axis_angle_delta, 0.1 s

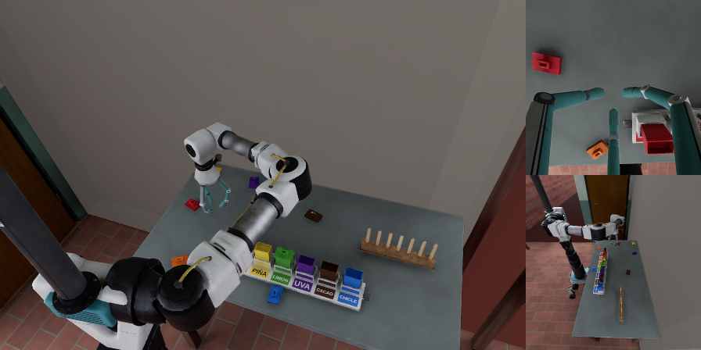R 540 -47 107, -1 1 -100, -68 -73 0, 32, tips 0 -22 199, 19 11 199, -19 11 200. Base. Camera -283 -494 1131, 68 21 -70, 21 -97 -8

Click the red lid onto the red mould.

position: 3.4 6.2 -1.5; rotation: -0.03 -0.10 0.99 6.0; gripper: 3.2; thumb: 0.0 0.0 0.0; index: 0.0 0.0 -0.1; middle: 0.0 0.0 0.0
base: 0.0 0.0 0.0
